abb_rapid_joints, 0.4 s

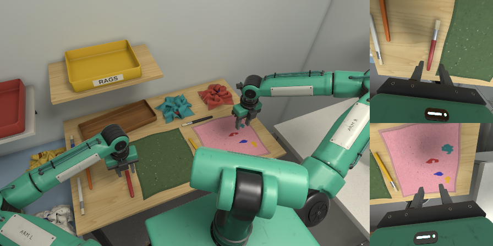R joints -31 124 28 121 111 -69 42, 474 -348 138, 0 -1 -100, 5 -100 1, 40. L joints 88 46 -84 123 91 -94 74, 470 170 93, -1 0 -100, -5 -100 0, 40. Torso joints 624. Base. Camera -68 157 921, 61 -27 -74, -39 -92 1
T_ROB_R: MoveAbsJ [-31.4,124.2,27.9,121.0,111.1,-69.0,41.6], vmax, fine, tool0;
T_ROB_R: g_MoveTo 39.8;
T_ROB_L: MoveAbsJ [87.9,46.1,-84.4,122.6,91.1,-94.4,73.8], vmax, fine, tool0;
T_ROB_L: g_MoveTo 40.1;
Set_torso [624.4];
Set_base [0.0,0.0,0.0];

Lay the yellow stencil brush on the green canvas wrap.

T_ROB_R: MoveAbsJ [-41.1,135.6,34.9,121.0,112.2,-60.7,50.2], vmax, fine, tool0;
T_ROB_L: MoveAbsJ [86.6,45.7,-85.1,121.2,89.0,-93.3,72.2], vmax, fine, tool0;
Set_base [0.0,-0.1,0.0];
